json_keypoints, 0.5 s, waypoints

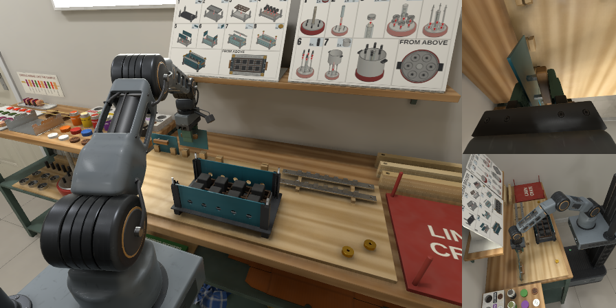R 626 171 119, 3 0 -100, -100 -2 -3, 31. Base. Camera -120 -298 560, 79 32 -52, 36 -93 -3
{"arm": {"points": [622.4, 170.2, 239.1, 651.3, 171.1, 119.8, 599.9, 170.0, 118.4]}, "base": [0.0, 0.0, 0.000]}

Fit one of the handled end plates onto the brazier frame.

{"arm": {"points": [586.0, 102.0, 332.6, 608.0, 109.0, 213.1, 569.8, 97.4, 212.1]}}
